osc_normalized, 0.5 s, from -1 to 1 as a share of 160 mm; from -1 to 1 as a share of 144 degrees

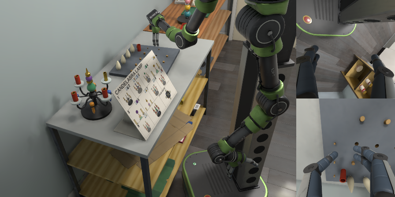R 254 -776 885, 0 0 -100, 33 94 0, 37, tips 0 -28 146, 12 27 147, -12 27 146. L 20 222 612, -39 0 -92, -92 0 39, 126, tips 0 75 145, 12 -74 147, -12 -74 147. Base. Camera 559 1006 1810, -9 -78 -62, -98 17 -7

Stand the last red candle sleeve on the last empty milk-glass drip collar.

[0.004, 0.013, 0.011, -0.001, 0.001, 0.000, 0.40, 0.000, 0.000, 0.000, 0.000, 0.000, 0.000, 0.000, 0.000, 0.000, 0.002, 0.008, -0.003, 0.000, 0.000, 0.000, -1.00, 0.000, 0.000, 0.000, 0.000, 0.000, 0.000, 0.000, 0.000, 0.000, -0.239, -0.272, 0.033]
